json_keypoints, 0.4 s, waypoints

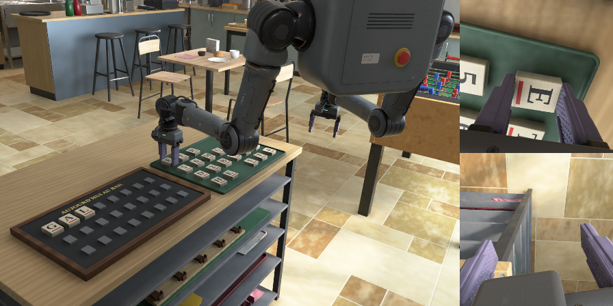R 508 -265 58, 7 0 -100, -67 -74 -5, 94. L 456 417 26, 0 0 -100, 79 61 0, 46. Base. Camera -928 718 688, 85 -33 -41, -34 -94 5
{"right": {"points": [499.8, -264.8, 178.0, 546.6, -223.0, 61.0, 470.3, -307.4, 55.7]}, "left": {"points": [456.2, 417.6, 146.1, 482.2, 437.0, 26.0, 430.0, 397.1, 26.2]}, "base": [0.0, 0.0, 0.000]}

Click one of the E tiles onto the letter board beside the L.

{"right": {"points": [499.9, -264.6, 178.1, 546.7, -222.7, 61.0, 470.4, -307.2, 55.7]}, "left": {"points": [426.8, 447.8, 194.1, 451.5, 466.3, 74.1, 402.0, 428.4, 74.2]}}
